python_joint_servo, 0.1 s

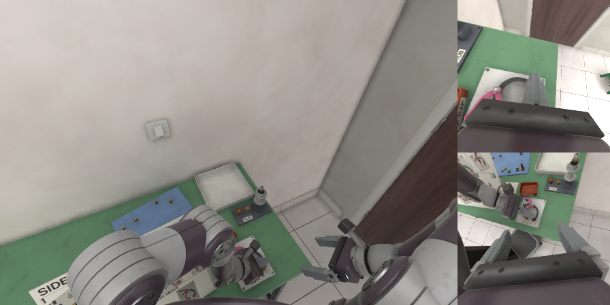R joints 53 10 27 138 65 43 13, 262 -232 257, 36 55 -75, 79 -61 -7, 94. L joints -43 26 84 71 161 49 0, 311 -119 67, 35 -66 -66, -88 -47 0, 0. Torso joints 807. Base. Camera 16 3 887, 72 1 -69, 1 -100 0
right.servo_j([0.925, 0.181, 0.474, 2.406, 1.138, 0.747, 0.225])
right.gripper.move(0.094)
left.servo_j([-0.742, 0.458, 1.465, 1.231, 2.805, 0.854, -0.004])
left.gripper.move(0.000)
torso.move(0.807)
base.move(0.000, 0.000, 0.000)

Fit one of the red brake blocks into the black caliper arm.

right.servo_j([0.919, 0.180, 0.463, 2.406, 1.130, 0.752, 0.244])
left.servo_j([-0.745, 0.486, 1.457, 1.209, 2.806, 0.830, 0.001])
torso.move(0.805)
base.move(0.000, 0.000, 0.001)
